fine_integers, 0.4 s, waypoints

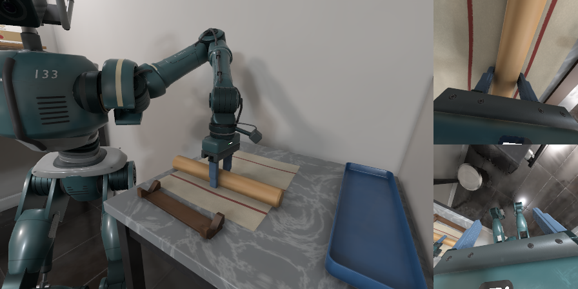R 413 -54 288, 0 0 -100, 0 -100 0, 110. L 204 460 20, -1 0 -100, 69 -72 0, 50. Base. Camera 691 342 294, -92 20 -33, 20 98 3
41281,-5397,28812,31405,-14,-7,11000,20415,46049,2003,29133,11738,-90,4956,0,0,0

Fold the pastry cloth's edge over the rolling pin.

41285,-5414,28799,31407,-15,-10,11000,20462,46069,2283,29134,11747,-81,6246,1,0,0
